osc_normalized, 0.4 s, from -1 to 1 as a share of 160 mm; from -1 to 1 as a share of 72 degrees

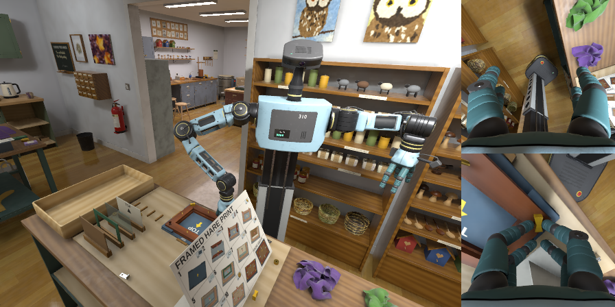R 277 -258 57, -1 5 -100, -33 94 5, 11, tips 18 -14 130, 19 13 131, -19 11 131, -19 -10 131. L 319 369 374, 0 0 -100, 67 -74 0, 112, tips 19 66 131, 19 -66 131, -19 -66 131, -19 66 131. Base. Camera 1070 -174 787, -90 -9 -42, -12 99 4

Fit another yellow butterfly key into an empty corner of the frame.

[-0.002, 0.003, 0.081, -0.027, -0.012, 0.006, 0.76, 0.000, 0.009, 0.003, 0.000, 0.000, 0.000, 0.000, 0.008, 0.000, 0.000, -0.007, 0.000, -0.002, 0.000, 0.001, 0.000, 0.000, 0.000, -1.00, 0.000, 0.000, 0.000, 0.000, 0.000, 0.000, 0.000, 0.000, 0.000, 0.000, 0.000, 0.000, 0.000, 0.000, 0.000]
